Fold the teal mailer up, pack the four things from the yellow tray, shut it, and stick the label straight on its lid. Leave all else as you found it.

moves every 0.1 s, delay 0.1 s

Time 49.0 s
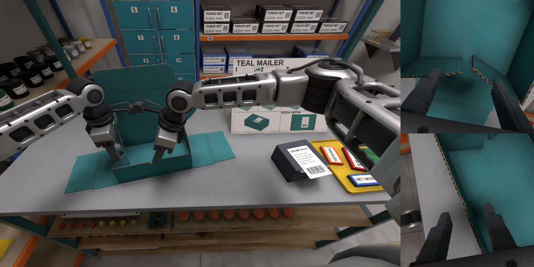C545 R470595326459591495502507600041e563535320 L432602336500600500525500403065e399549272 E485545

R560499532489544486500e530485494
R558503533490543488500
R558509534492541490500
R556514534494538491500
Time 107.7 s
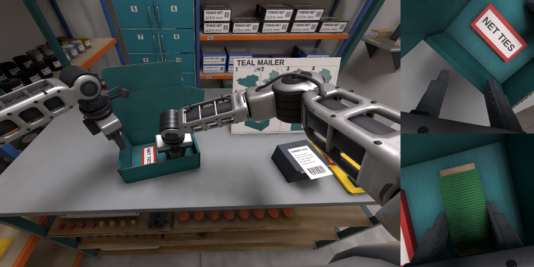C545 R477619346492594533597500524049e548541319 L435594337499599511577508437045e396544270 E485545

L499503505509453494500
L499506505509457493500
L499515504507466494500
L499523502505477496500
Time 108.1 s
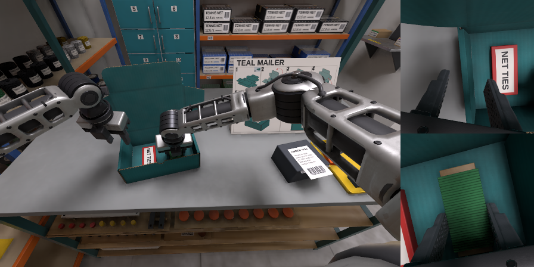C545 R477619346492594533597500524049e548541319 L435595339495597523600505502045e395548268 E485545

L500530501503488498500
L500534500
L500535500
L500533500e504510498
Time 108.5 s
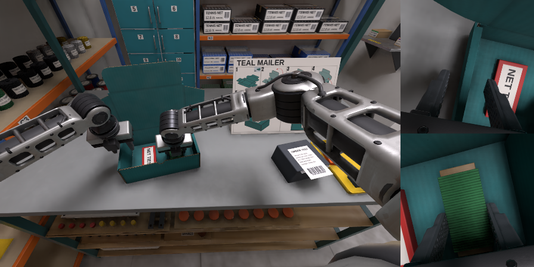C545 R477619346492594533597500524049e548541319 L434607339493596527597500525045e397555266 E485545

L500521500
hold
hold
hold
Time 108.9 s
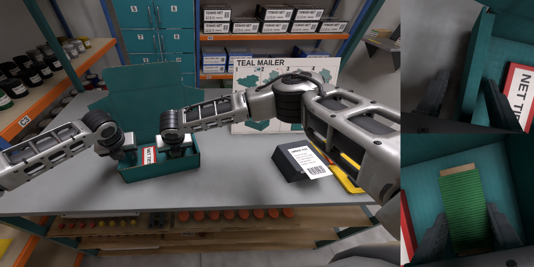C545 R477619346492594533597500524049e548541319 L434616339493596527597500524045e398558265 E485545

hold
L500501500500500500460
L500501500500500500460
L499501500500500500460
hold
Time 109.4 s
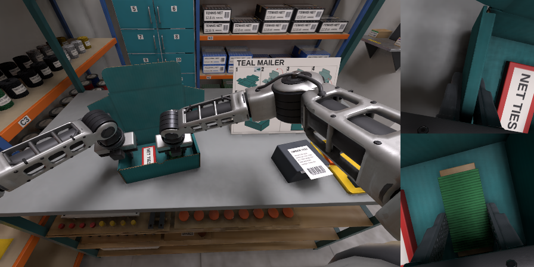C545 R477619346492594533597500524049e548541319 L434617339493596527597500524014e398558265 E485545

hold
L500501499
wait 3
L500508500
L500514499
L499518499
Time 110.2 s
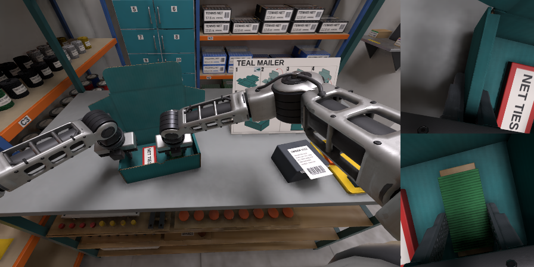C545 R477619346492594533597500524049e548541319 L434617340493596527597500524009e398558266 E485545

L499522499
L499526499
L499530499
hold
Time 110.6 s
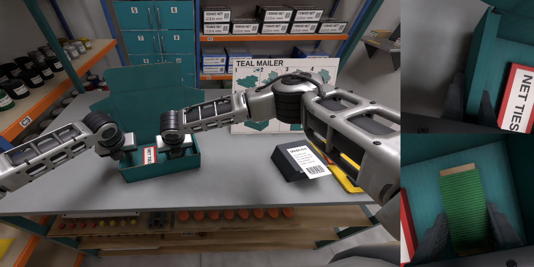C545 R477619347491594534597500524049e548541320 L434617341493596528597500525009e398559266 E485545

R499502502 L499503503499500500500
hold
hold
hold
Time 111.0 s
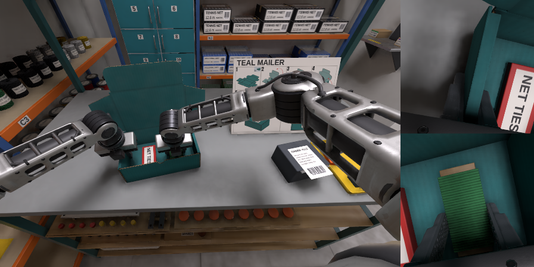C545 R477619346492594533597500524049e548541319 L434617340493596528597500524009e398558265 E485545

hold
L500503499500499500536
hold
hold
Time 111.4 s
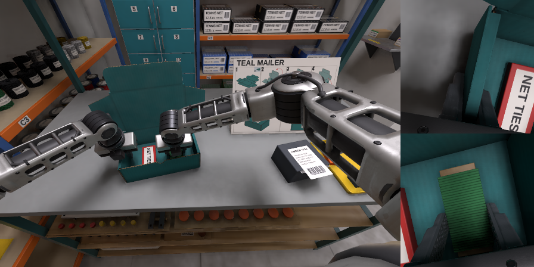C545 R477619346492594533597500524049e548541319 L434618340493596528597500525027e398558265 E485545

L500499501500500500500
hold
hold
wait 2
L499499502501500503472
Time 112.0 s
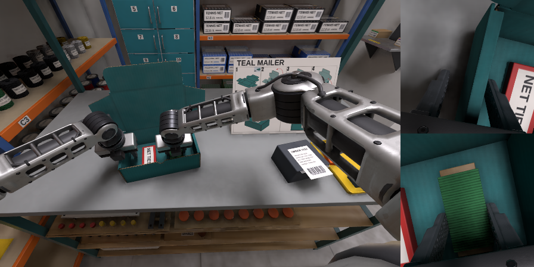C545 R477619346492594533597500524049e548541319 L434618340493596528597500525045e398559265 E485545

L498497503503501507500
L498496503504501509500
L498496503504501509500
L498497503503501509500
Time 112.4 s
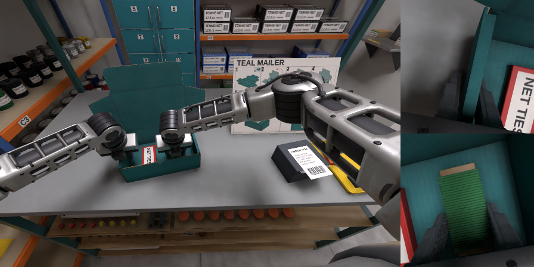C545 R477619346492594533597500524049e548541319 L433617341485594531597508524017e399558266 E485545

L498496503503500508500
L498497502502500505500
L499499501
L499500501
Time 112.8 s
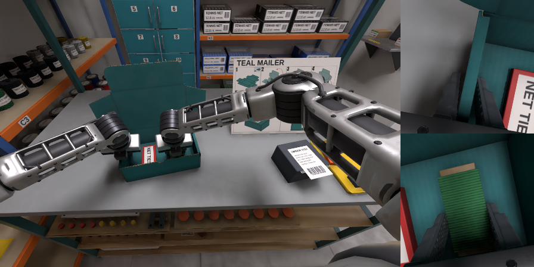C545 R477619346491594533597501524049e549541319 L433615342476591535596516524018e400558267 E485545

hold
L499501501
L499508500
L499514500
L500517499
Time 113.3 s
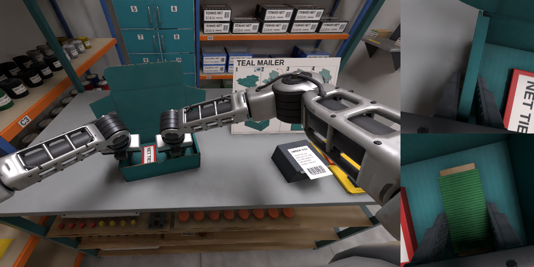C545 R477619346492594533597500524049e548541319 L433616342476590536596516523019e400558267 E485545

L500519499
L500521498
L500523498
L500523498
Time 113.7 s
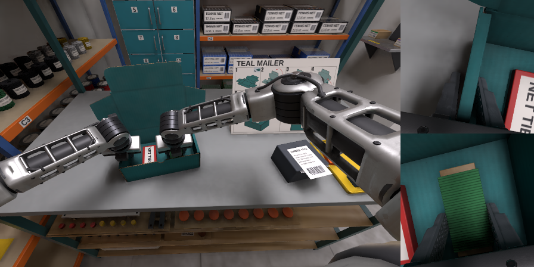C545 R477619347492594534597500524049e548541319 L432618343477590536596515523020e400559268 E485545

hold
hold
L500521499500500503531
hold
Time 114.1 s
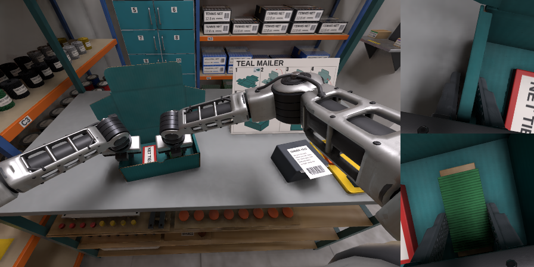C545 R477619347492594534597500524049e548541319 L432618343478591535596515523019e401560268 E485545

L500521499
hold
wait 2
L500517500
L500514500
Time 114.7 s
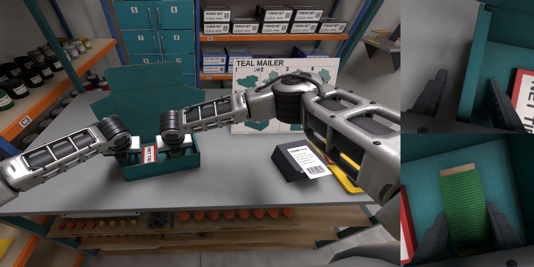C545 R477619347492594533597500524049e548541319 L432618343477591534596516523050e401559268 E485545

L500511500
L500508500502499502500
L500505500
L501501500501499501500
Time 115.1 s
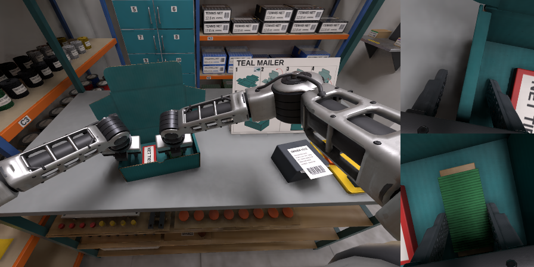C545 R477619346492594533597500524049e548541319 L432618342476591534596516523050e401559268 E485545

L502494500500499498500e497495500
L504488499500499495500e495492500
R500501501 L502491499
L501497500500500499500
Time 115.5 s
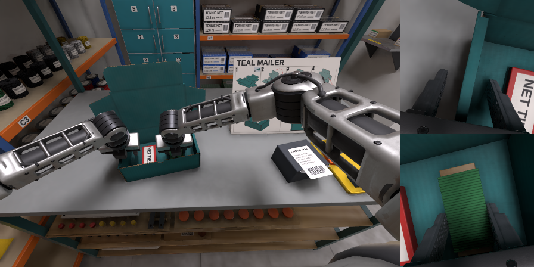C545 R477619346492594533597500524049e548541319 L433614342480592533596512524050e400557267 E485545

hold
hold
R500501500500500500512 L504488490488499490490
R500497500 L508473481479499482500
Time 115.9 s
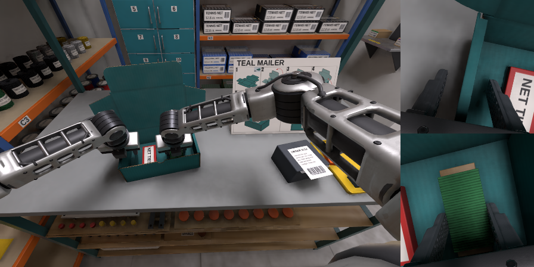C545 R477619346492594533597500524050e548541319 L434614341482593531597511523050e399557267 E485545

R499473500 L506458487485500486500
R501447500 L500451494494503494500
R507441499500498500500e516465504 L487455491500513497500
R516450498500496500500 L475466485504525495500e470484474
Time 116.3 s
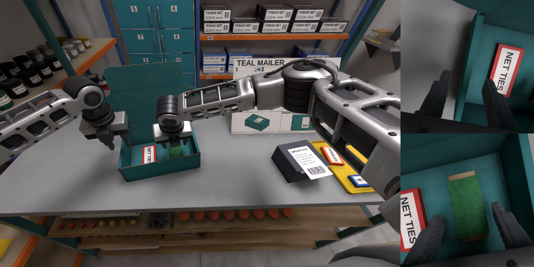C545 R478604346491594533597500524061e551535319 L435595336499599514598499519040e397550269 E485545

R533469495500492500500 L466473481505534493500
R551487492500488500500 L465476480506535494500
R562498490500486500500 L479487487504522496500
R564500490500485500500 L493496496501508499500
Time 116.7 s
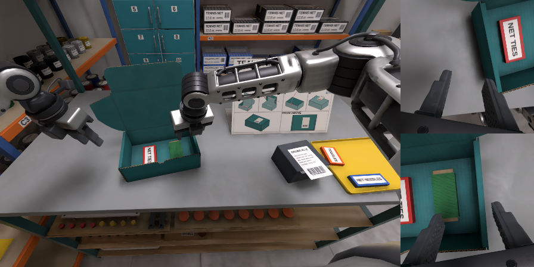C545 R495593343487594532593500538061e568525319 L421584328515597519596491473040e384544255 E485545

R565502489499485499500
R565502489499485499500
R564501489500485500500
R565501489500485500500
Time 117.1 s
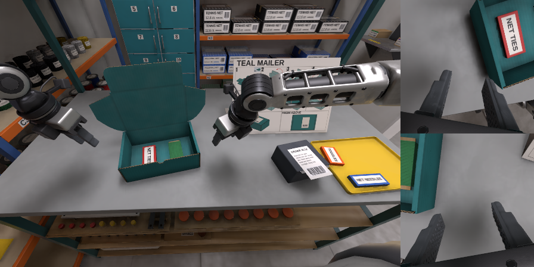C545 R523593339480594528582500558061e598526305 L420584328516597518595490470040e383544253 E485545

R565501488500484499500
R564501488500484499500
R564501489499485499500
R565501489499485499500
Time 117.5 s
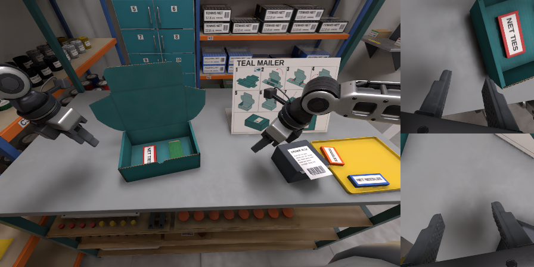C545 R551593333474594523566500575061e619527280 L420584328516597518595490470040e383544253 E485545

R565500489500484499500
R564500488500484500500e510507454
R564501489500484500500e506508461
R564501489500484499500e503507471
